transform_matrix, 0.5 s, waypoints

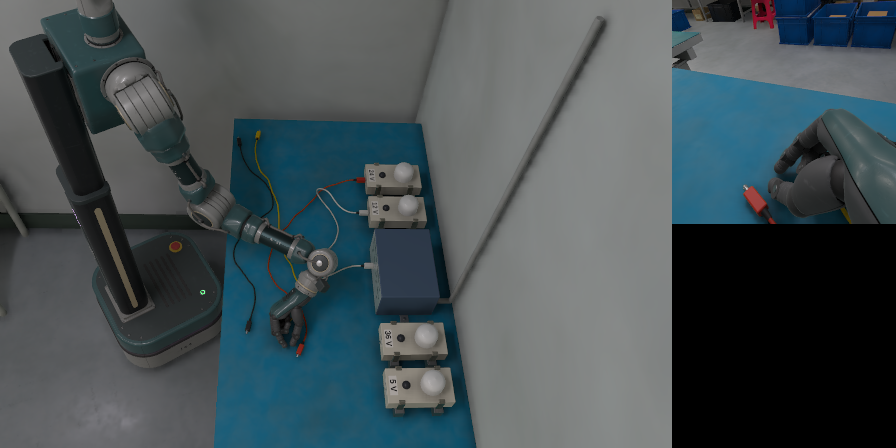R 161 -620 767, -26 -63 -73, -92 39 -1, 0, tips 15 37 124, 16 57 126, 6 43 74, -10 40 66, -22 39 60. Base. Camera -192 -1138 2224, 37 43 -82, 83 -55 9
matrix: -0.293 -0.919 -0.265 0.161 -0.670 0.395 -0.629 -0.620 0.682 -0.007 -0.731 0.767; gripper: 0.000; thumb: 0.015 0.037 0.124; index: 0.016 0.057 0.126; middle: 0.006 0.043 0.074; ring: -0.010 0.040 0.066; little: -0.022 0.039 0.060
base: 0.000 0.000 0.000

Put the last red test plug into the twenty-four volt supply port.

matrix: -0.284 -0.925 -0.252 0.189 -0.674 0.379 -0.634 -0.659 0.682 -0.010 -0.731 0.764; thumb: 0.014 0.036 0.125; index: 0.016 0.059 0.126; little: -0.021 0.039 0.060
